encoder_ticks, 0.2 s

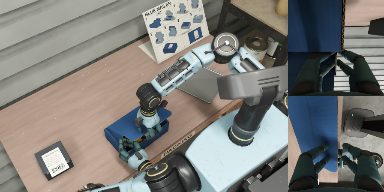R joints 111 -4 -110 93 111 -69 -98, 362 96 201, 1 0 -100, -99 -12 -1, 31, tips 19 -24 131, 19 23 131, -19 23 131, -19 -24 131. L joints 43 48 -113 118 -57 -99 26, 414 185 112, 99 11 -4, -11 99 1, 0, tips 19 7 130, 19 -6 130, -19 -6 130, -19 6 131. Torso joints 746. Base. Camera -154 451 1193, 53 -34 -78, -55 -84 0
3310,2007,796,3108,3308,1265,934,31,19,-24,131,19,23,131,-19,23,131,-19,-24,131,2534,2592,758,3395,1405,926,2345,0,19,7,130,19,-6,130,-19,-6,130,-19,6,131,746,0,0,2048

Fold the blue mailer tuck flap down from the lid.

3295,2002,779,3126,3286,1290,958,31,19,-24,131,19,24,131,-19,23,131,-19,-23,131,2536,2593,758,3395,1405,928,2344,0,19,-13,118,19,29,104,-19,29,103,-19,-30,104,746,0,0,2048
